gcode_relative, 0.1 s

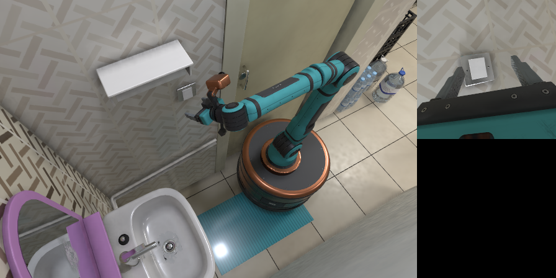R 572 -153 1185, 29 -78 -55, 94 35 0, 89. Camera 829 425 2103, -22 -41 -88, -88 47 0

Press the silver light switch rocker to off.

G91 G1 X0.0 Y7.0 Z-1.2 A1.3 B0.3 C0.0 S109.2
